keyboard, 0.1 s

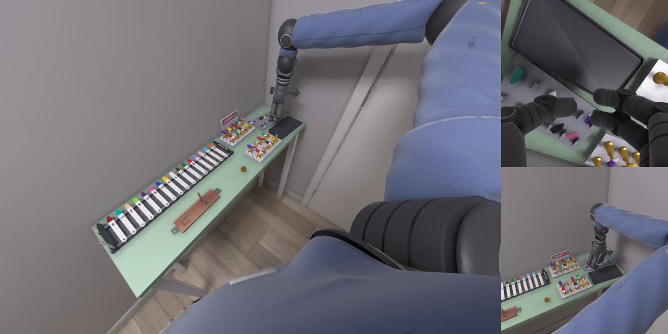R 131 513 765, -6 100 -2, -26 -3 -96, 17, tips 0 -21 159, 15 19 160, -15 19 160. Base. Camera 572, 0 77 64, 100 0 0

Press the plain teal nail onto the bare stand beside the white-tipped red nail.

> d4 f1 w9 e8 x1
